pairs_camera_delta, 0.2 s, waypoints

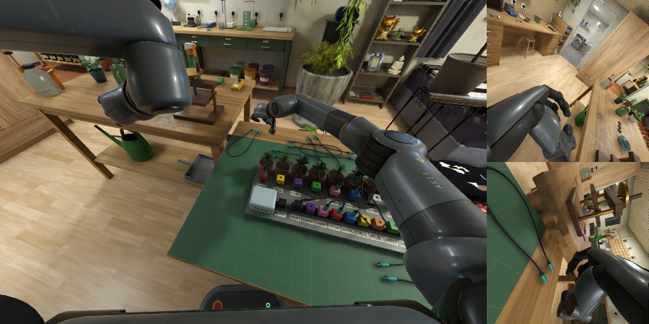R 99 -199 797, 27 16 95, -84 -44 31, 16, tips 17 24 108, 26 69 109, 6 44 75, -13 40 67. L -254 -151 385, -21 -39 90, 90 -43 3, 5, tips 17 -31 108, 25 -61 109, 6 -44 75, -13 -40 66. Base. Head -1 47. Camera 526, 0 -68 -74

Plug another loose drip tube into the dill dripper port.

R: position x=-15 y=-8 z=+5 rotation rx=+0.3 ry=-1.2 rz=+6.1 thumb thumb_x=+0 thumb_y=+0 thumb_z=+0 index index_x=+0 index_y=+0 index_z=+0 middle middle_x=+0 middle_y=+0 middle_z=+0 ring ring_x=+0 ring_y=+0 ring_z=+0 | L: position x=+0 y=+0 z=+0 grip=-1 thumb thumb_x=+0 thumb_y=+0 thumb_z=+0 index index_x=+1 index_y=+0 index_z=+0 middle middle_x=+0 middle_y=+0 middle_z=+0 ring ring_x=+0 ring_y=+0 ring_z=+0 | base forward=+0 left=+0 turn_left=+0.0
